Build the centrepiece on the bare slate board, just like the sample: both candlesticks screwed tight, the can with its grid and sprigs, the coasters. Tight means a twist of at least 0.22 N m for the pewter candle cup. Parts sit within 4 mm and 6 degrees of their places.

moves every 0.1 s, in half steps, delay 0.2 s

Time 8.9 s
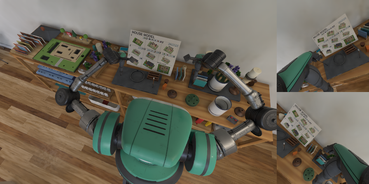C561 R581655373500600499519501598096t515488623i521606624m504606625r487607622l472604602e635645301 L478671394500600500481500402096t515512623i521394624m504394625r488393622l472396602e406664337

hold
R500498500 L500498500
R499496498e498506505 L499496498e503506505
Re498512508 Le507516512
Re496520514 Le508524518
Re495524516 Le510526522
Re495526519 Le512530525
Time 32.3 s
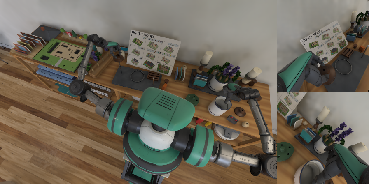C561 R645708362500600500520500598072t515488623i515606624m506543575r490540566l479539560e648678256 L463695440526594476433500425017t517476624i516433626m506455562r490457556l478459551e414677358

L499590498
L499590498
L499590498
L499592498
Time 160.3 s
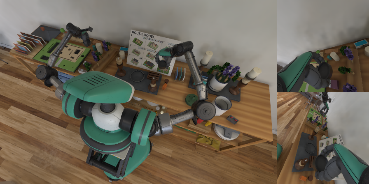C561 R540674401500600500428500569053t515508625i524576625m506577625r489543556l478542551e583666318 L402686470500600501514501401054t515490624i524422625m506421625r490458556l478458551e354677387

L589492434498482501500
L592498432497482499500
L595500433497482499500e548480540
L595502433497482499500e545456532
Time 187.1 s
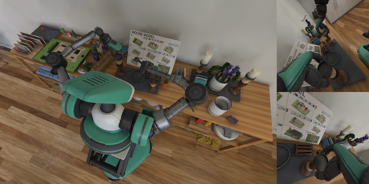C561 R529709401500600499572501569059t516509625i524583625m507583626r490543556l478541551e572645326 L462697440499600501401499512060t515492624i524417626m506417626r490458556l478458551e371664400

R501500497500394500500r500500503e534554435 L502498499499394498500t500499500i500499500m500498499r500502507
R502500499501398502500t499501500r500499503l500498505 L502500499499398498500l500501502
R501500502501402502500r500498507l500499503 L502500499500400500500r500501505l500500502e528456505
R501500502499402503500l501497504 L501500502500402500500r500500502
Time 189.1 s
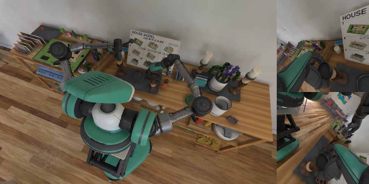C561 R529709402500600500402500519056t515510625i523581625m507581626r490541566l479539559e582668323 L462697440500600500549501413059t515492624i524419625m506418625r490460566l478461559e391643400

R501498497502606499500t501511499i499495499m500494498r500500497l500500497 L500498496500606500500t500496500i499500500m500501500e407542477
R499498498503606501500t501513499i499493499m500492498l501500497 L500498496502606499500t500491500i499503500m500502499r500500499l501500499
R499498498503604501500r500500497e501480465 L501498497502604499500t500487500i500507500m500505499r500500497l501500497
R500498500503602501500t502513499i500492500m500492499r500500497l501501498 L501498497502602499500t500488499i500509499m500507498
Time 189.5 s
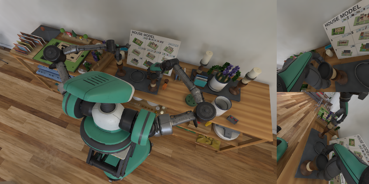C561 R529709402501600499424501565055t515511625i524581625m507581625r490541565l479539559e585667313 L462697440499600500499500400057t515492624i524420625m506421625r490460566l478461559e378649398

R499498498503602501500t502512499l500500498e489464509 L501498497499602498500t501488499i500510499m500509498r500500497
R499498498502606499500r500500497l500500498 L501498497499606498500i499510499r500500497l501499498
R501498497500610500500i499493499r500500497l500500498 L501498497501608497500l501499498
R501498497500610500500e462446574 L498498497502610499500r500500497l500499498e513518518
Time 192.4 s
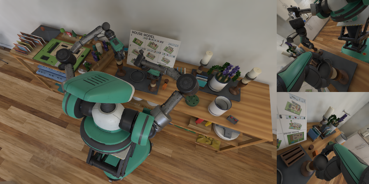C561 R530709402500600500600500505054t515511624i524580625m507580626r490543556l478542551e562643341 L463697440501600500432501573054t515490624i524421626m506422625r490457556l478458551e386664408

R498498497499390498500t500499500i500502500m500502500 L493498499499388498500t500502500i500499500m500499500
R499498498499386498500t500498500i500502500m500502500 L496498500499384498500t500503500i500499500m500499500e418492448
R500500500500386500500t500496500i500503500m500504500 L498500501499386498500t500505500i500498500m500499500
R498500501500388500500t500498500i500503500 L498500501499388498500t500503500i500497500m500499499
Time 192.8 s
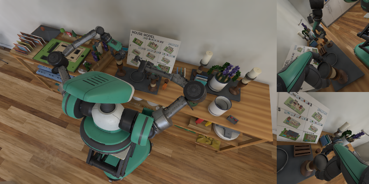C561 R529709401500600500579500561058t515509624i524583625m507582626r490543556l478542551e569643331 L462697440500600500402500522059t514491624i524418626m506417626r490458556l478458551e375665402

R499500498500392500500t500499500i500503500m500503500r500500501l500500501 L500500500499390498500t500501500m500499499
R499500498500394500500r500499502e533552436 L500498500502394499500e494472485
R502500499500398500500r500498506l501498505 L502498499502398499500
R501500502501402502500t500501500r500499504l500499503 L502498499500402500500t501499500m500498501r500500503l501502502
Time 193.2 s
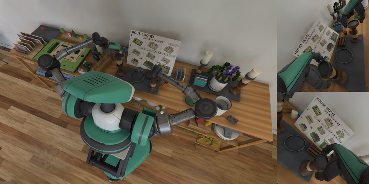C561 R529709401501600499512501599064t515507625i524586625m507586626r490542557l478542552e581655314 L462697440500600499416500446064t514494624i524414626m506416625r490458556l478458551e365662394

R501500502499404503500l501497504 L501500502498402501500r500501504l501502505e547452515
R501500502498402501500r500500502l501498503e507538524 L499502503498400501500t501499500r500501507l500501504
R500500500498400501500 L500500500501398502500t500499500i499500500l500499504
R500502500498394501500r500500502 L500500500499394503500r500501504l500501504e592446521
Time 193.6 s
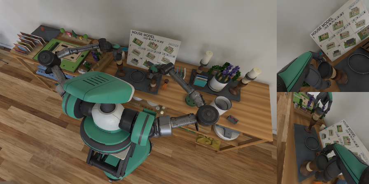C561 R529709402501600500445500583064t515507624i524586625m507587626r490541561l478539556e584663308 L462697440500600500472500404065t515494624i524414626m506414626r490459559l479460554e369654395

R500498500498394501500r500500502l500501501 L500500500498396501500t500499500r500501503l501501504
R498498501501430502500r500500502 L500500500499430503500r500500502
R498500501501472502500r500500502l500501501 L500500500499472503500
Rl500500501
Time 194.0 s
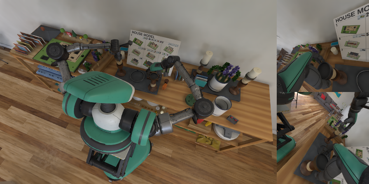C561 R529709402500600500403500526064t515507624i524586625m507587626r490541564l479538558e583668320 L462697441501600500542500409064t515493624i523414626m506414626r490460565l479461559e386644399

L498498497
hold
L500500500500500500500
R500500500500498500500t500505500i499495500m500495500 L500500500500498500500t500494500i500503499m500505499
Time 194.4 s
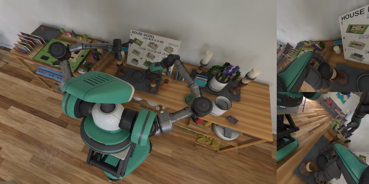C561 R529709402500600500402500521064t515507624i524586625m507587626r490541566l479539559e582668322 L462697440500600500547500412064t515493624i523414626m506414626r490460566l479461559e390643400

R500498500500496500500 L500500500500496500500
Ri500495500m500495500 Lt500499500i500504500m500505500
R500500500500502500500t500499500i500495500m500495500 L500500500500500500500t500501500i500505500m500505500
R499500498499528498500i500499500m500499500 L499500498500528500500i500505500m500505500
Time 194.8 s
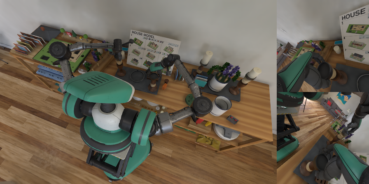C561 R529709402500600500402500519057t515510625i523582625m507583626r490541566l478539559e582668323 L462697440500600500548500412059t514491624i523417625m506418625r490460566l479461559e390643400

R499500498499570498500t500505500i500499500m500498499 L499498498500572500500i500505500m500505500e435522486
R502498499502600499500t500511500i500496500m500496499r500500498l501501498 L501498497500600500500t501497500i501500500m501500500
R501498497503608501500t501514499i499494500m500493499r500500497e509484435 L500498496502606499500t501492500i500502500m500502499r500500499l500500499e411546477
R499498498503606501500i499493500l501501497 L500498496502606499500t501487500i500505500m500504499r500500497l500500497
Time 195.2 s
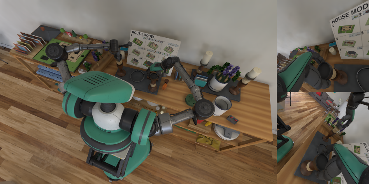C561 R529710402501600499413501549056t515510625i524581625m507581625r490541566l479539559e584668318 L462697441499600500518500402056t515493624i523421625m506422625r490460566l479461559e384645399

R499498498503602501500i499492499m499492498r500500497 L501498497502604499500t500487499i499508499m500507498l501500497
R499498498503600501500r500500497l500500498 L501498497502602499500i499511499m500509498r500500497
R499498498500604500500t502512499l500500498e487462521 L501498497499602498500r500500497l501499498e467536491
R499498498500608500500r500500497l500500498 L500498496499606498500l501500498
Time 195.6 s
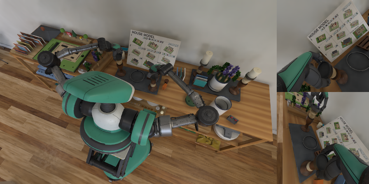C561 R529710402500600500469500595054t514512625i524581626m506581626r490541562l479540556e585665308 L462697440499600500446500416054t515489624i524419625m506421625r490460563l479461557e368655395

R499496498502612499500 L498498497502610499500i499510499r500500497l500500498e505536518
R499496498502614499500r500501497l500501498 L498498497502614499500l500500498
R499496498501616497500e442440592 L496498497500616500500r500499497l500500498
R499496498501616497500 L496498497497616499500
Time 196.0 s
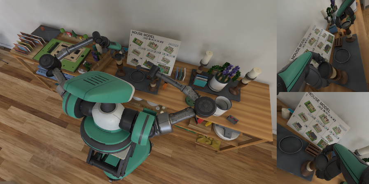C561 R529710402499600500544501590054t515512625i524581625m506581625r490541559l479540554e581656317 L463697440499600501403500476053t515489624i524420625m506421625r490460560l479461554e365663395

R499496498499614498500r500501498l500501498e430462588 L496498497498616501500r500499498l500499498e580504549
R499496498499610498500e427458571 L496498497500610500500
R499496498501574497500 L496496497500574500500
R499496498501530497500 L496496497498532501500r499499499l500499499
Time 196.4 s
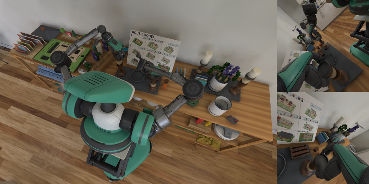C561 R529710401499600500596501529054t516512625i524581625m506580625r490542557l478541552e569647335 L463697440500600501416500555053t515488624i524419625m506421625r490459557l479460552e378666404

hold
Rm501494499r499501500
L497498499500500500500
hold
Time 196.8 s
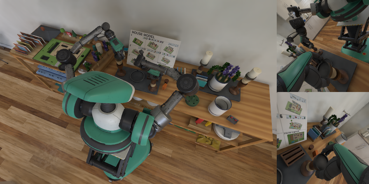C561 R529710401500600500600500506054t515511625i524580625m506580625r490543556l478542551e562643341 L463697440501600500431500573053t514488624i524420626m506421625r490458556l478459551e386665408

hold
L497498499
Rt500512498i499494499m500495499 Lt501490499i499509499m501508498r500499499
R497496499500502500500t500505500i500497500m500498500 Lt500496500i499504500m500504500r500499500
R498496501500504500500t500499500i500501500m500501500e493490499 L495498498499502503500t500501500i500499500m500499500r500501500
R500498500500472500500i500501500m500501500e501478477 L493498499499472503500r500501500
R497498499500426500500t500499500i500502500m500502500 L494498501498426501500t500502500i500498500m500498500
R498498497499394498500t500499500i500503500m500502500 L496498500499394498500t500502500i500499500m500499500
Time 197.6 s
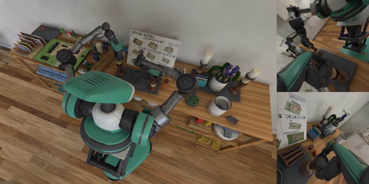C561 R530710402500600500600500506056t515510625i524581625m507581626r490543556l478542551e561643341 L463697440500600500431500573056t514490624i524418626m506419626r490458556l478459551e386665408

R499498498500386500500t500497500i500504500m500504500 L497498499499384498500t500504500i500498500m500498500e416496449
R500500500500386500500t500498500 L500498500497384499500i500498500
R499500498500388500500i500502500r500499502l500499501 L500498500497386499500m500499499
R499502498500390500500r500497503l500499504 L502500499499390498500e469482469
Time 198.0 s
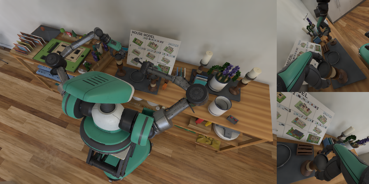C561 R529709402500600499570501572062t515508625i524585625m507584625r490543556l478542551e571644328 L462697440500600501400500508062t514492624i524415626m506415626r490458556l478459551e372666401

R500500500500394500500r500498506l500499503 L502498499501394497500m500499500r500501504l500500503
R500500500501396502500r500500504l501499505e527548446 L501498497500398500500t500499500l500501503
R500498500501400502500r500500503 L502498499500400500500r500501507l501502506
R501500502501402502500r500500502l500500503 L500500500500402500500t501499500l500501503
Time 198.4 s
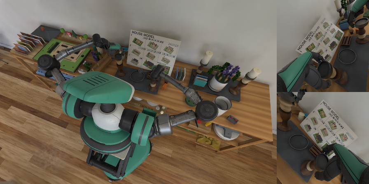C561 R529709401501600499499501600063t515507625i524586625m507586625r490540560l478540554e582657312 L462697440500600500424500436065t514494624i524414626m506414625r490459558l478459552e364662394

R501500502498402501500r500500502l500500502 L500502500498402501500r500501503l501502503e557452520
R501500502498402501500r500500502e505538536 L501500502498400501500r500500502l501501503
R500500500499396503500r500500502 L501500502498394501500r500500502e589444523
R500502500499390503500r500500502l501500501 L500500500498390501500
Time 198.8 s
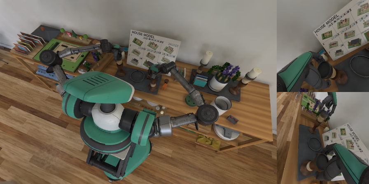C561 R529709402501600500435501576063t515507625i524586625m507586625r490541563l478540558e584663310 L462697440501600500483500401064t515493624i524414626m506414625r490460563l478461557e371655397

R498496501501418502500 L500498500499418503500r500500501
R497500499500460500500r500499501 L499502498499460503500r500500501
Rl500499501 Ll500500501
hold
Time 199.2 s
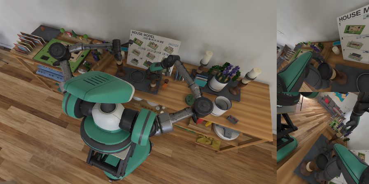C561 R529710402500600500402500522063t515507625i524586625m507586625r490541566l479540559e583668322 L462697441500600501545500411064t515493624i524414626m506414625r490460565l479461559e388646401

hold
hold
R501500502500498500500t500503500i500496500m500496500 L500500500498498501500t500495500i499503500m500504500
R500500500500496500500t500504500i500495500m500495500 L500498500498496501500t500494500i499504500m500505500
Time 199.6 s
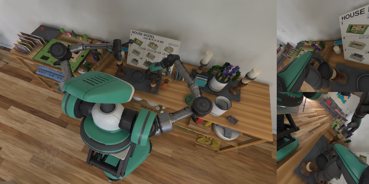C561 R529709402500600500402500520063t515507625i524586625m507586625r490540566l478539560e582668323 L462697440500600501547500412064t515493624i524414626m506414625r490460566l479461560e389646401

R499500498500498500500t500504500i500495500m500495500 L499498498500498500500t500499500i500504500m500505500
R499500498500510500500t499504500i500495500m500495500 L499500498500510500500i500504500m501505500
R500500500500550500500t500499500i500495500m500499500 L500500500500550500500i500505500m501505500
R500500500500590500500t500502500i499499500m500499500 L500498500500588500500i500505500m500505500e422526480
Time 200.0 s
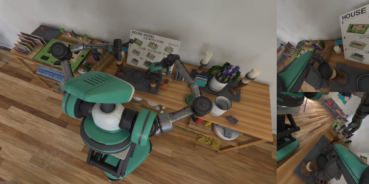C561 R529710402500600500402500520056t515510625i524581625m507581626r490540566l478539560e582668323 L462697440500600500548500412058t515492624i524418626m506419626r490460566l479461560e390645401

R501498497502604499500t501507500i499498500m499496499r500501499l501500498e513486429 L500498496502604499500i500505500m500500499
R501498497503604501500t501513499i499495500m499494499r500500497 L500498496502604499500t499496500i500501499m500502499
R500498500503600501500t502513499i499494499m500493498l501501497 L503498496502602499500t500491500i500504499m500504499r500500498l500499498
R500498500501600502500t502513499i499492499m500491498r500500497 L503498496502600499500t500486500i499507499m500508499r500500497l501500497
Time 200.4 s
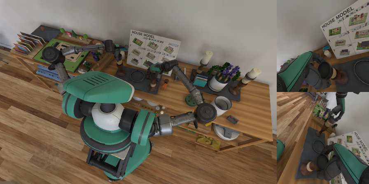C561 R529710402501600500430501571055t515511625i524581625m506581626r490540565l479539559e585667313 L462697440499600500490500400057t516492624i524420626m506421625r490460566l479461560e377650398

R499498498500602500500t501513499r500500497l501500497e492468509 L500498496502602499500t501487499i499509499l501500497
R499498498502606499500r500500497l500500498 L500498496499604498500m500509498r500500497l501499497
R499498498502608499500r500500497l500500498e473448554 L498498497499608498500t501489499r500500497l501499497e494524506
R501498497503610501500r500501497l500500498 L498498497499610498500
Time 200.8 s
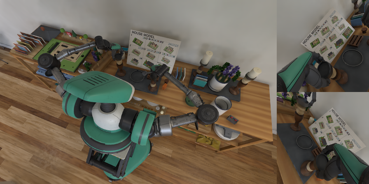C561 R529710402500600499495501600054t515512625i524580625m506581625r490540562l479539556e584663309 L462697440499600501427500432054t515488624i524419625m506421626r490460563l479461557e366660395

R501498497500610500500e451444585 L498498497502610499500r500500497l500500498
R499498498500612500500r500501497l500501498 L498498497500612500500
R499496498500614500500e433458593 L498498497500614500500r500499497l500500498e569504546
R499498498500614500500e428462584 L498498497497616499500
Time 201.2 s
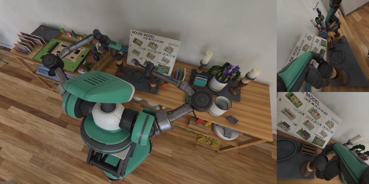C561 R529710402499600500567501575054t516512625i524580625m506580625r490541559l479539553e577652323 L463697440499600501400499503053t515488624i524419625m506420626r490460560l479460554e368665398

R498498497499602498500t499513499r500501499l500501499e429460565 L497496495497602499500
R498496497499560498500 L495496496498562501500r500499498l500499499
hold
R498496497502502499500r500501499l500501499 L495496496
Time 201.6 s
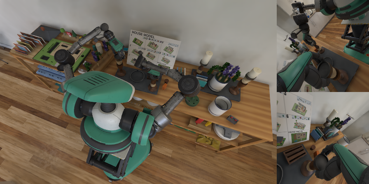C561 R529710402500600500600500509053t516511625i524580625m506580625r490541557l478541552e564644339 L463697440501600500429501570053t515488624i524419625m506421626r490459558l479460552e384665407

L496498497500500500500r499498499l500499499
R496498497500500500500
hold
L499498498500500500500
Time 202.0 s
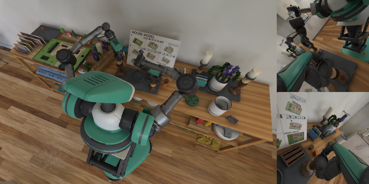C561 R529710402500600500600500506053t515511625i524580625m506580625r490542556l478542551e562643341 L463697440501600500432500573053t514488624i524419625m506421626r490458556l478459551e386665408

hold
hold
hold
L499498498500500500500
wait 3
R498498497500502500500t500511499i499494500m500494499 L495498498500502500500t502490500i499507500m500507499
R499498498500496500500t500505500i500497500m500497500e493484492 L493496499498496501500t501496500i500503500m500503499
R497498499500458500500t500499500i500501500m500501500e509478467 L493498499498458501500t500501500i500499500m500499500
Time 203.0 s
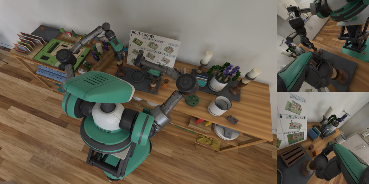C561 R529710402500600500600500505053t515512625i524580625m506580625r490542556l478542551e562643341 L463698440501600501432500573053t515489624i524420625m506422625r490457556l478458551e386665408

R496498497500412500500 L493498499500414500500
R498498497500388500500t500499500i500502500m500502500 L495498498500390500500t500502500i500499500m500499500
R499498498500384500500t500498500i500502500m500502500 L497498499499384498500t500503500i500499500m500499500e418494448
R498498501500388500500t500496500i500503500m500503500 L499498503499384498500t500505500i500497500m500499500
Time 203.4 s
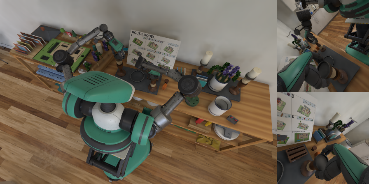C561 R529710402500600499594500534056t516510625i524582625m506582625r490542556l478542551e565641335 L463697440500600500414500551057t515490624i524418625m506418626r490457556l478458551e379665405

R498500501500390500500t500497500m500503500 L498498501499388498500t500503500m500499500
R497500499500392500500i500502500r500500501l500500501 L499500498499392498500i499498500
R499500498501394502500r500500503l500498503e534554435 L501498497501394497500e492472482
R502498499501398502500t499500500r500499503l501497504 L502498499502398499500
